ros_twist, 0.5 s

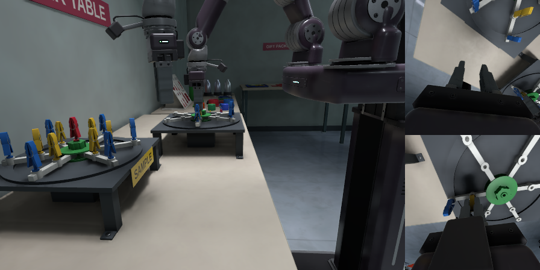R 435 -94 159, 0 1 -100, 0 -100 -1, 11. L 474 234 234, -1 0 -100, 37 -93 0, 36. Base. Camera 347 750 291, 9 -96 -27, -100 -8 -3

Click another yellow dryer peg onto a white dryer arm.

right_twist: {linear: {x: 0.001, y: -0.001, z: 0.012}, angular: {x: 0.00, y: 0.00, z: 0.00}}
right_gripper: {position: 0.034}
left_twist: {linear: {x: 0.000, y: 0.000, z: 0.000}, angular: {x: 0.00, y: 0.00, z: 0.00}}
left_gripper: {position: 0.036}
cmd_vel: {linear: {x: 0.000, y: 0.000}, angular: {z: 0.000}}
